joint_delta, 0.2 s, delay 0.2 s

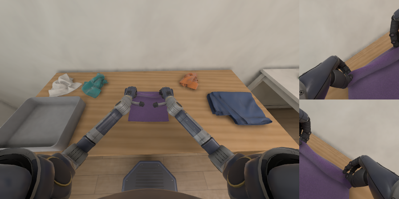R joints 44 28 -79 89 -20 -37 56, 610 -96 853, 53 11 -84, 84 4 54, 0, tips 17 47 121, 29 53 125, 5 56 126, -12 49 122, -28 51 109. L joints 45 31 -81 88 -18 -36 58, 616 104 853, 53 -12 -84, -84 5 -54, 0, tips 16 -45 121, 16 -61 126, 3 -57 125, -12 -51 121, -28 -53 109. Torso joints 572. Base. Head 0 52. Camera 109 0 1427, 62 0 -79, 0 -100 0

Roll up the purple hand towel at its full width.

R548452474505464530489500t502527484i490483492m499489494r500500500l500500500 L534457484500459524498500t504473485i504523490m501510495r500500500l500500500 E501500
